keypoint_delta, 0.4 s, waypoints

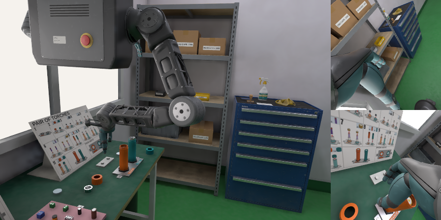R -271 421 964, 0 100 1, -30 -1 95, 45, tips 15 17 124, 24 77 125, 6 77 125, -10 40 66. L -217 -25 1530, -1 100 0, -77 0 -64, 96, tips 15 12 123, 21 -106 124, 4 -106 125, -13 -107 122. Base. Camera 563, 1 22 97, 100 -4 0

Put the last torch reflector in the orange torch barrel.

R465582371520500503480500494t500500500i500500500m500500500r500500500 L500500500 B500500500
